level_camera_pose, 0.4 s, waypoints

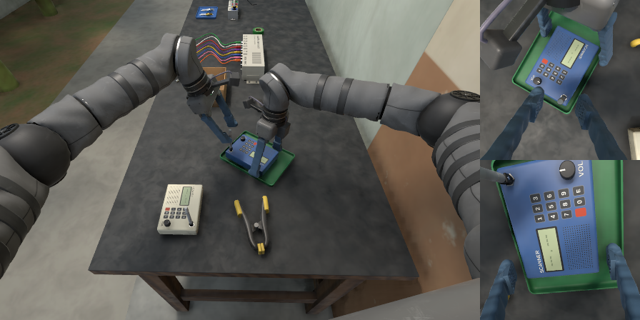R 81 588 497, -5 100 -7, 58 9 81, 124. L -34 502 532, 40 92 3, -25 14 -96, 45. Camera 622, 0 77 64, 100 0 0
R520647374495600493558509581124 L492625383540592503475514404045

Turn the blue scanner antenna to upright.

R521642375495600493558509581124 L490621383541591504475515404045
